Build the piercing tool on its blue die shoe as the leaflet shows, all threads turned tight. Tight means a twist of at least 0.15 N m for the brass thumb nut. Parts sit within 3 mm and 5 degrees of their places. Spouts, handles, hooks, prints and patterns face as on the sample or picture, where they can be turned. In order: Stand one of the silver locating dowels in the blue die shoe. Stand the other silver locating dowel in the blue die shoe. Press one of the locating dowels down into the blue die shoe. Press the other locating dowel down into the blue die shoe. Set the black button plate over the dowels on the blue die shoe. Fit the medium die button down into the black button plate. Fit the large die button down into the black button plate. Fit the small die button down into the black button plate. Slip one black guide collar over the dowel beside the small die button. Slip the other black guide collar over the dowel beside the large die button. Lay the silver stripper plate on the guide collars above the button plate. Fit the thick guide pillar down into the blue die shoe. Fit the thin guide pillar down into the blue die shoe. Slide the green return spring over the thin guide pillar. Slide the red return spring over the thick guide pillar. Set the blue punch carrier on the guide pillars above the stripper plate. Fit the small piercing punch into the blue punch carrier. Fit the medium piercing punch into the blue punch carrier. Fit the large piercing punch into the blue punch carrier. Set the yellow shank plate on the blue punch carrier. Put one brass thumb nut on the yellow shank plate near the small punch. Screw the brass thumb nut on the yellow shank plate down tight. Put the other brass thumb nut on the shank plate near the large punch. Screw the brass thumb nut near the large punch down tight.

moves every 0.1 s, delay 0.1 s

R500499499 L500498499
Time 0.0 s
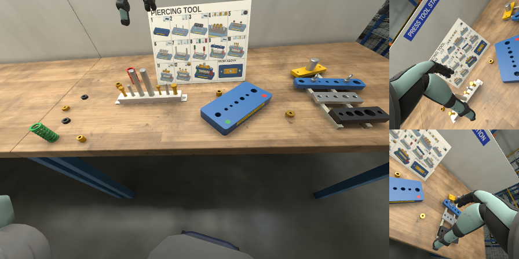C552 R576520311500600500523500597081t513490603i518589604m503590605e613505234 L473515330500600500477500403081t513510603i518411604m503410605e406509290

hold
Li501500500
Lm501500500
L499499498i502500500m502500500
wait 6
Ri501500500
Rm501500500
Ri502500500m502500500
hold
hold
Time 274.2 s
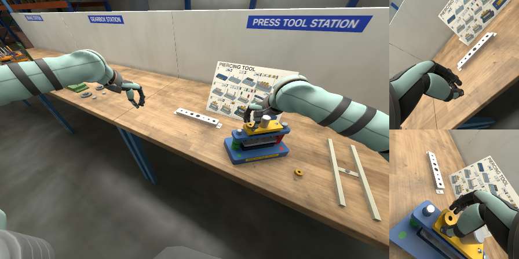C543 R551590349498600499483501598037t513514604i520564605m505564605e607556272 L441576366500600500452500412005t513470605i520452605m505452605e385531287

R489499508
R484498510
R490499516t501507500
R500500521t499509500
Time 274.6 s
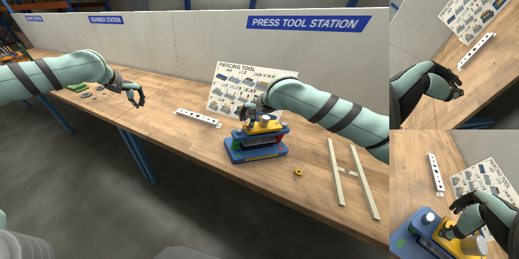C543 R547590353497600498482501598043t513508605i520564605m505564605e602556276 L441575366500600500452500412005t513470605i520452605m505452605e385531287

R513500515t497509499
R522500505t495507499
R521499491
R514498480t496499500
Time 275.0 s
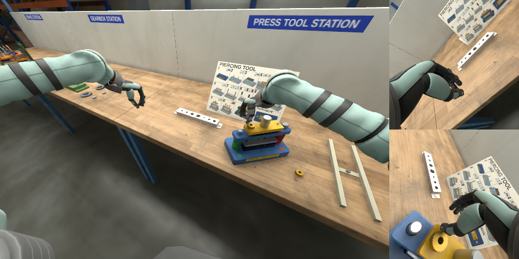C543 R551590359498600498483501598033t514519604i520564605m505564605e601557277 L442576366500600500452500412005t513470605i520452605m505452605e386531286

R499499478t498496500
R487499482t500493501
R479498493t504492501
R477498505t509495501
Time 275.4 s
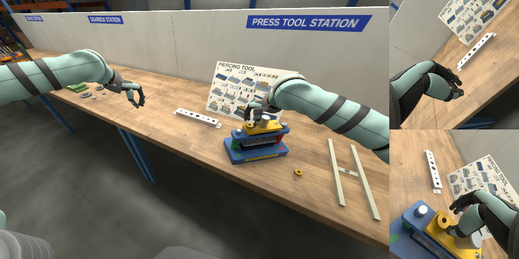C543 R550591351498600499482501598036t504515603i520564605m505564605e604557274 L441575366500600500452500412005t513470605i520452605m505452605e385531287

R486498516t511501501
R498499522t509508501
R512500517t503511500
R521500508t499511500
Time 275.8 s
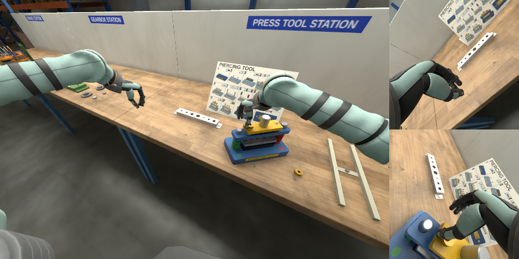C543 R547590358498600498482501598043t519509605i520564605m505564605e600557278 L441576367500600500452500412005t513470605i520452605m505452605e386531287

R521500504
R516500500t493502500
R512499487t494499500
R507498475t496497500
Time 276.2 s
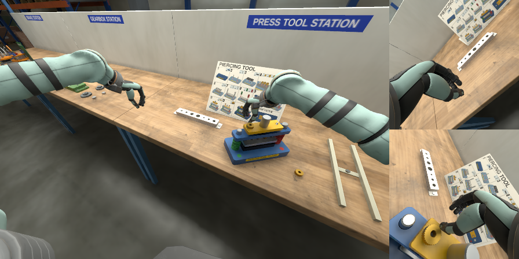C543 R554591359497600498483501598033t517518605i520564605m505564605e601557276 L441576366500600500452500412005t513470605i520452605m505452605e385531287

R495497472
R485497476t499497500
R488498486
hold
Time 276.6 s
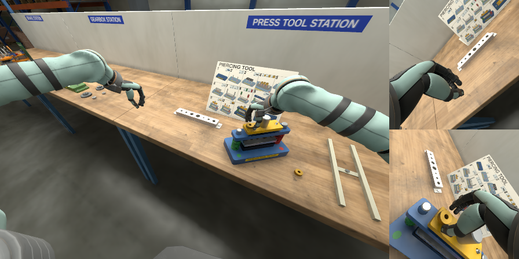C543 R552590349498600499483500598036t512516604i520564605m505564605e607557272 L441576366500600500452500412005t513470605i520452605m505452605e385531287

R500499499
hold
hold
hold
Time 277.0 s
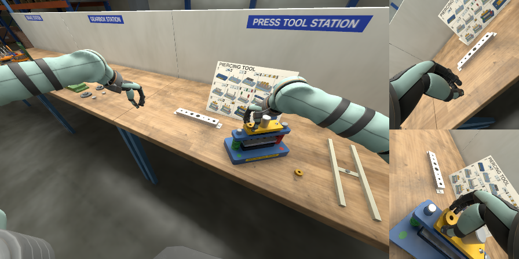C543 R551591348498600499482501598037t512515604i520564605m505564605e607557272 L441576366500600500452500412005t513470605i520452605m505452605e385531287

R500498498
R499498497
hold
hold
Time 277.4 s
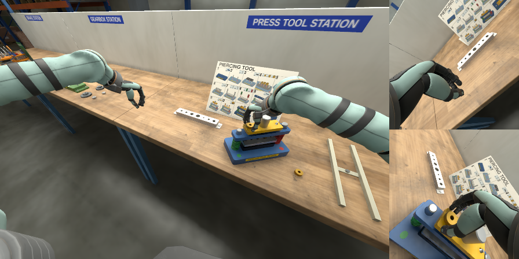C543 R551590348498600499483501598037t512515604i520564605m505564605e607557272 L441576366500600500452500412005t513470605i520452605m505452605e385531287

R500498505
R499498511
R494498509
R490498506
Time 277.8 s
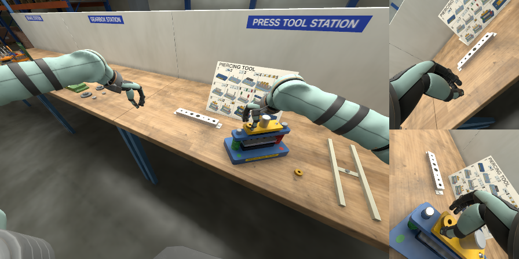C543 R549590351498600498482501598042t512509605i520564605m505564605e604557274 L441576366500600500452500412005t513470605i520452605m505452605e385531287

R490499511t501506500
R493499517t501508500
R504499517t499511499
R515500514t497510499
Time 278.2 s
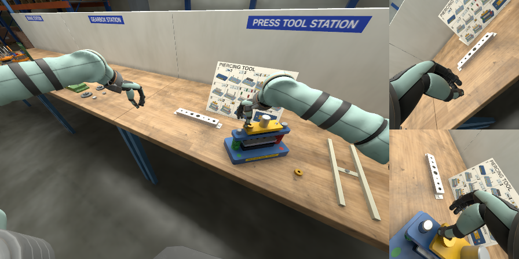C543 R547590358498600498483501598038t518513605i520564605m505564605e600557278 L441576367500600500452500412005t513470605i520452605m505452605e386531287

R516500511t494507499
R512499507t496502500
R513498496t499497500
R516498485
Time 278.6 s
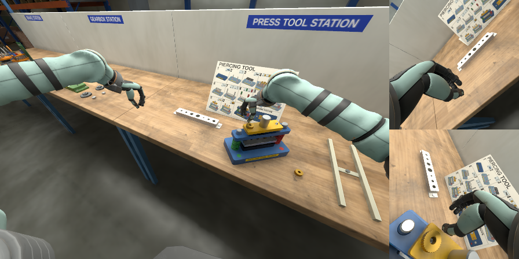C543 R552591361497600498482501598032t512519604i520564605m505564605e598557278 L441576366500600500452500412005t513470605i520452605m505452605e385531287

R511498478t501496500
R503498475
R493498477
R485498482
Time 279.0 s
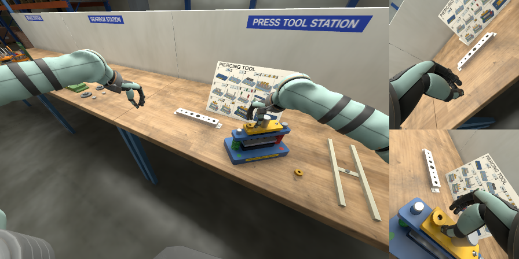C543 R555590352498600499483500598036t513515604i520564605m505564605e606557273 L441576366500600500452500412005t513470605i520452605m505452605e385531287

R488498490
R496499496
hold
hold
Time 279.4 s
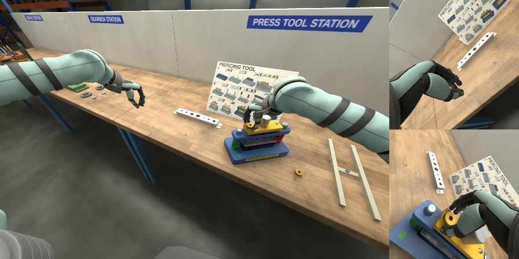C543 R551590348498600499482501598037t513515604i520564605m505564605e607557272 L441576366500600500452500412005t513470605i520452605m505452605e386531287

hold
hold
R500498499501500499500
R499498499502496498500
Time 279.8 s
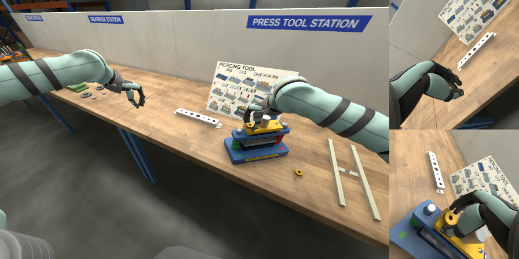C543 R551590348498600499483501598037t513515604i520564605m505564605e607557272 L441576366500600500452500412005t513470605i520452605m505452605e385531287

R499498498501478498500
R501498498500458499500
R502498499500450500500
R501499499501452501500t500503500i500497500m500497500
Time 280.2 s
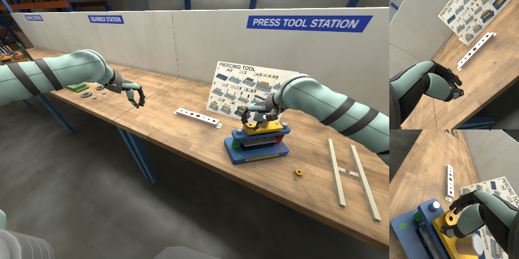C543 R551590348501600499443501582037t513515604i520564605m505564605e607559272 L441576366500600500452500412005t513470605i520452605m505452605e385531287

R500499499501470501500t500505500i500495500m500495500
R500500499501490500500i500495500
Rt500504500i500495500m500495500
Rt500499500i500495500m500495500
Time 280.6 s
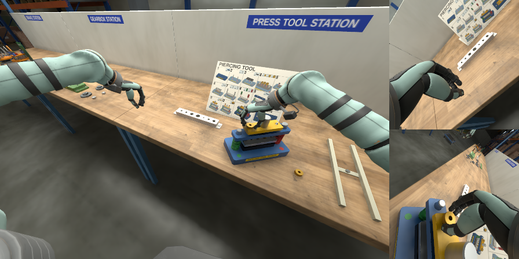C543 R551590348500600500417499556029t513518604i520560605m505560605e604562274 L441576366500600500452500412005t513470605i520452605m505452605e385531287

Ri500495500m500495500
Rt500498500i500495500m500495500
Ri500497500m501500500
Rt501511498i499495498m500495498
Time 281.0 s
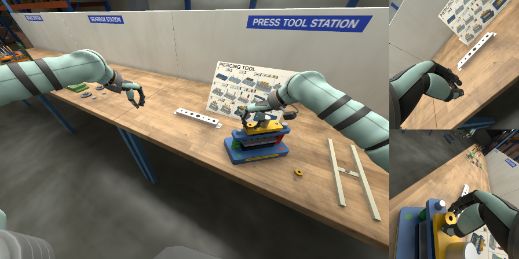C543 R551590349500600500417500556025t513517604i520555606m505555605e604562274 L441576366500600500452500412005t513470605i520452605m505452605e385531287

Rt502524493i498490496m499490495
Rt503532488i498486494m499486493
R501499498t503529489i498485495
R501500499500502500500t503529489i498484494m500486494
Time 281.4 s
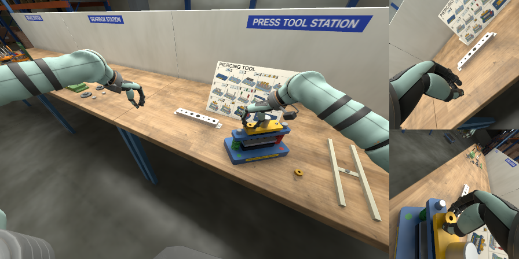C543 R551591348500600500417500556020t513521604i520554605m505554604e604563274 L441576366500600500452500412005t513470605i520452605m505452605e385531287

R501500499500510500500
R500500498500519500500
R500500498500523500500
R501500499500524500500
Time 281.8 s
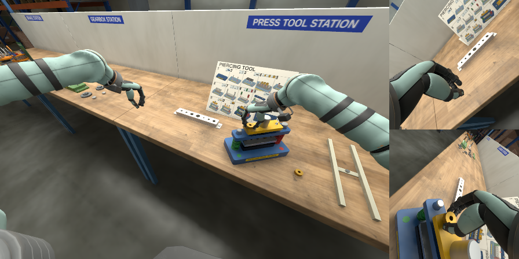C543 R551591349500600500430500571020t511521604i521553605m506554604e606562272 L441576366500600500452500412005t513470605i520452605m505452605e385531287

R501500499500524501500
R501500498500524501500
R501500498500525500500
R500500498500525500500
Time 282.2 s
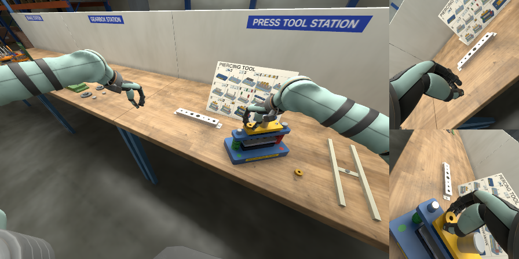C543 R551591349499600500461499592020t511521604i521553605m506554605e608558271 L441576366500600500452500412005t513470605i520452605m505452605e386531287

R500500498500524500500
R500500498500524500500t506529489
R500500498500524500500
R500500498500524500500
